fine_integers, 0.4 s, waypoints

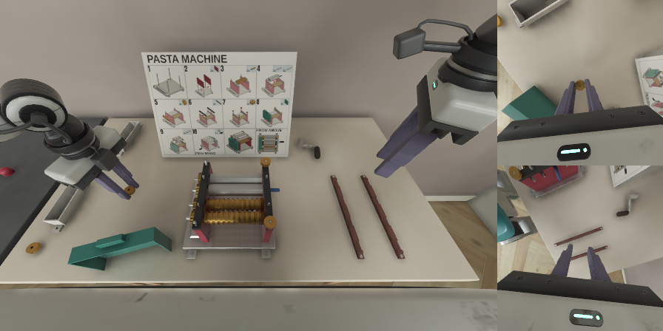R 360 -270 218, 0 -1 -100, 88 -48 0, 37. L 377 320 76, 1 0 -100, 96 -27 1, 24. Base. Head 0 53. Camera 144 0 493, 60 0 -80, 0 -100 0
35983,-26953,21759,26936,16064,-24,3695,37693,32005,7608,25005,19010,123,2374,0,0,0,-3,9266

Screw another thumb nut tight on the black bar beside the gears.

35981,-26958,21757,26936,16065,-20,3695,34428,25605,12175,19517,24673,47,107,-11,1,-3,-19,9260
